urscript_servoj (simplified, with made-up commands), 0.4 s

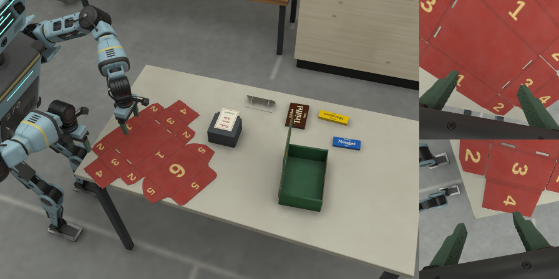R joints 130 29 -101 115 -81 81 -5, 423 -89 146, 0 0 -100, 100 -1 0, 70. L joints 141 12 -127 80 -57 68 53, 561 86 140, -3 0 -100, 1 -100 0, 90. Torso joints 402. Base. Camera 1346 -832 1445, -27 56 -78, 94 34 -7
right: servoj([2.2753, 0.5080, -1.7703, 2.0073, -1.4224, 1.4109, -0.0908])
right: rq_move(94)
left: servoj([2.4671, 0.2148, -2.2079, 1.3884, -0.9969, 1.1914, 0.9273])
left: rq_move(47)
set_torso([0.402])
set_base([0.000, 0.000, 0.0000])

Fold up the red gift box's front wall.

right: servoj([2.2748, 0.5092, -1.7707, 2.0066, -1.4224, 1.4110, -0.0929])
left: servoj([2.4659, 0.2131, -2.2075, 1.3856, -0.9963, 1.1922, 0.9266])
set_base([0.009, 0.070, -0.0949])
